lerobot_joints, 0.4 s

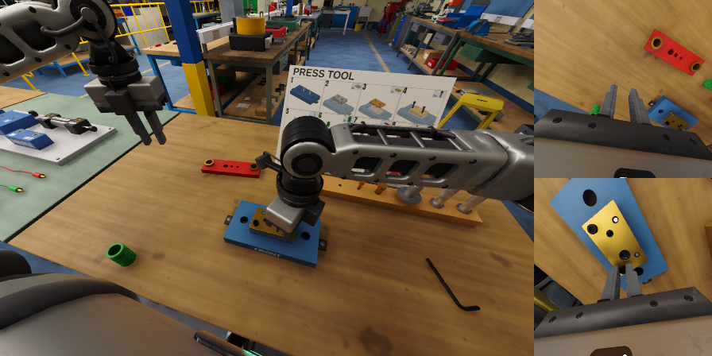R joints 87 9 -90 111 87 -91 -150, 305 39 67, 0 0 -100, 95 -30 0, 12. L joints 113 80 -95 112 -80 105 -123, 360 380 182, 0 0 -100, 41 -91 0, 22. Torso joints 415. Base. Head 19 46. Camera 116 26 409, 66 22 -72, 32 -95 0
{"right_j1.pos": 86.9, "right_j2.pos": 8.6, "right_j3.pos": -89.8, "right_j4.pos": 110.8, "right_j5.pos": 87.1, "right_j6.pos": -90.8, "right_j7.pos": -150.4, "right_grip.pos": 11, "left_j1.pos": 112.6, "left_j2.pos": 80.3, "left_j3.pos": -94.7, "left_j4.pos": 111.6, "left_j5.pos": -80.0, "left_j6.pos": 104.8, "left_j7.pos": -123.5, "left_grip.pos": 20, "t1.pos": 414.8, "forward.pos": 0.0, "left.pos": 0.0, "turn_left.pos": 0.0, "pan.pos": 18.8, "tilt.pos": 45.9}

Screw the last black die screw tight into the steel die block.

{"right_j1.pos": 85.8, "right_j2.pos": 8.5, "right_j3.pos": -88.9, "right_j4.pos": 110.5, "right_j5.pos": 86.4, "right_j6.pos": -91.9, "right_j7.pos": -115.5, "right_grip.pos": 0, "left_j1.pos": 112.6, "left_j2.pos": 80.2, "left_j3.pos": -94.7, "left_j4.pos": 111.6, "left_j5.pos": -80.0, "left_j6.pos": 104.8, "left_j7.pos": -123.5, "left_grip.pos": 20, "t1.pos": 414.7, "forward.pos": 0.0, "left.pos": 0.0, "turn_left.pos": 0.0, "pan.pos": 18.9, "tilt.pos": 45.8}
